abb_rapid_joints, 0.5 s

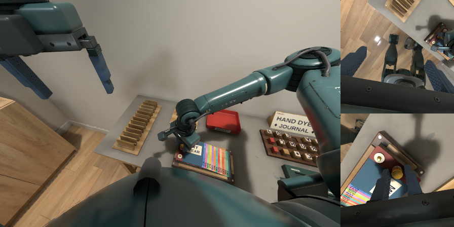R joints 97 31 -115 124 -97 69 -27, 332 -94 81, 0 0 -100, 87 50 0, 27. L joints 139 42 -100 114 -48 97 -109, 322 145 400, 0 0 -100, 0 -100 0, 110. Torso joints 401. Base. Head -8 47. Camera 109 -11 529, 68 -10 -73, -14 -99 0
T_ROB_R: MoveAbsJ [97.0,31.0,-115.2,123.6,-97.4,68.7,-27.3], vmax, fine, tool0;
T_ROB_R: g_MoveTo 27.2;
T_ROB_L: MoveAbsJ [138.9,41.9,-99.9,113.7,-47.6,97.0,-108.5], vmax, fine, tool0;
T_ROB_L: g_MoveTo 110.0;
Set_torso [400.6];
Set_base [0.0,0.0,0.0];
Set_head [-8.0,46.6];

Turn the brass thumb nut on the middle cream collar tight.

T_ROB_R: MoveAbsJ [97.5,30.7,-116.2,123.3,-96.8,67.7,-50.4], vmax, fine, tool0;
T_ROB_R: g_MoveTo 0.0;
T_ROB_L: MoveAbsJ [138.8,41.9,-100.0,114.0,-47.8,96.8,-108.4], vmax, fine, tool0;
Set_torso [402.3];
Set_base [0.0,0.1,0.0];
